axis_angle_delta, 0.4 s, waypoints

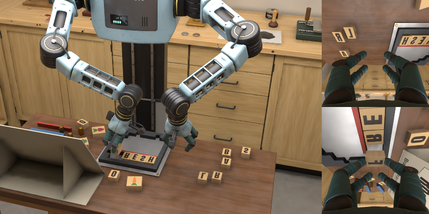R 367 -15 75, -4 -35 -94, 99 -13 0, 35, tips 19 -26 131, 19 26 131, -19 14 128, -19 -14 128. L 396 235 132, -36 4 -93, -10 -99 0, 36, tips 19 26 131, 19 -26 131, -19 -26 131, -19 26 131. Base. Camera 1584 391 991, -84 -16 -51, -19 98 0

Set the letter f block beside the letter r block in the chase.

right position: 0.0 0.2 0.0; rotation: 0.02 -0.01 1.00 2.0; gripper: 2.0; thumb: 0.0 0.7 -0.1; index: 0.0 -1.2 -0.3; middle: 0.0 0.2 0.1; ring: 0.0 -0.2 0.1
left position: 0.0 0.0 0.0; rotation: 1.00 0.01 0.01 0.1; gripper: 3.6; thumb: 0.0 0.0 0.0; index: 0.0 0.0 0.0; middle: 0.0 0.0 -0.1; ring: 0.0 0.0 0.0
base: 0.0 0.0 0.0
